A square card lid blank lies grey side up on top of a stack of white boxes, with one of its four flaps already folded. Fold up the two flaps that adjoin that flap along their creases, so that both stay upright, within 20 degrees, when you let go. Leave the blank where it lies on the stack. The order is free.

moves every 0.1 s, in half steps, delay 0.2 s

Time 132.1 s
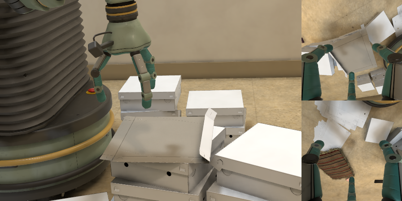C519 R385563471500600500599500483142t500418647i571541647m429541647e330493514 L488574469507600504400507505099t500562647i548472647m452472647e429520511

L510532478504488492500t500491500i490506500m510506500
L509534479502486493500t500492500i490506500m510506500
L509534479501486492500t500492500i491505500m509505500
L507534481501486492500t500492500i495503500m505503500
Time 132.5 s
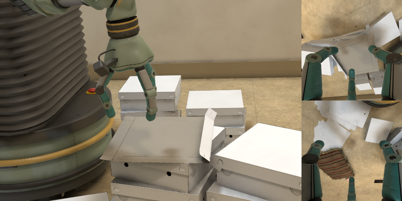C519 R385563471500600500599500483142t500418647i571541647m429541647e330493514 L490581465511599507401511497074t500551647i536479647m464479647e433521511

L507534481502488490500t500489500i496502500m504502500
L507536484504488492500t500489500
L508536485504488492500t500492499i488507497m512507497
L507532486502486493500t500497500i499500500m501500500
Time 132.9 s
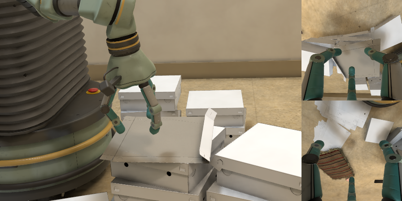C519 R385563471500600500599500483142t500418647i571541647m429541647e330493514 L491586462515598510402516491060t500540647i532482647m468482647e438522511

L504528489502486493500t500498500i502499500m498499500
L502520493502488493500t500499500
L500514497502492493500
L502506499
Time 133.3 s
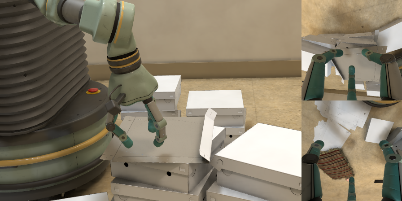C519 R385563471500600500599500483142t500418647i571541647m429541647e330493514 L492593460519597514404521482055t500536647i531482646m469482646e444521510

L500500500
hold
hold
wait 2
L498494501
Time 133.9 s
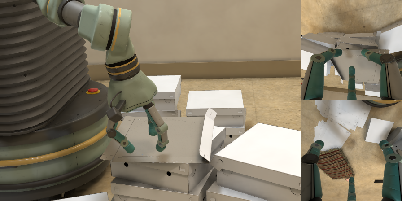C519 R385563471500600500599500483142t500418647i571541647m429541647e330493514 L493593460520597514404522482056t500536647i531482647m469482647e444521510

hold
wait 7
L500520503500498500500
L500542503
L501558504498498501500
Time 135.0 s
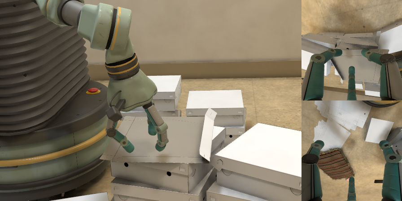C519 R385563471500600500599500483142t500418647i571541647m429541647e330493514 L493594460520597514404522481056t500536647i531482647m469482647e445521510

L501554504
L501538510502498499500
L502520514504498499500
L500508516507500499500
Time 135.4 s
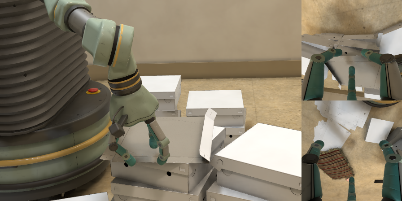C519 R385563471500600500599500483142t500418647i571541647m429541647e330493514 L493603460519597514404522480056t500536647i531482647m469482647e452522511

L500502513
L499504508504500499500
L498508507
L497506505501506504500
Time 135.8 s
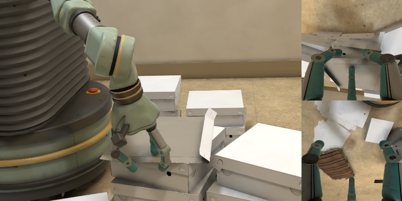C519 R385563471500600500599500483142t500418647i571541647m429541647e330493514 L493605462520596518405523481055t500536647i531482647m469482646e454521511

L494504505498512510500
L494502505492516512500m499500501
L495500507489516512500
L494500508485518513500m499500502
